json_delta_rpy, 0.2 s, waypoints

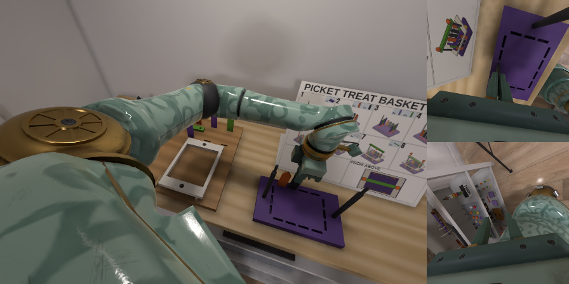R 147 -299 538, 54 37 -76, -69 -32 -65, 34. L 489 154 908, 1 1 -100, -81 -58 -2, 4. Base. Head 54 47. Camera 115 64 1371, 40 55 -73, 81 -59 0

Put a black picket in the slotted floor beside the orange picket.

{"right": {"position": {"x": -0.1, "y": 0.0, "z": 0.1}}, "left": {"position": {"x": -0.1, "y": -0.2, "z": -0.3}, "rotation": {"roll": -0.1, "pitch": -0.3, "yaw": 0.0}, "grip": 0.00}, "base": {"forward": 0.0, "left": 0.1, "turn_left": 0.0}}
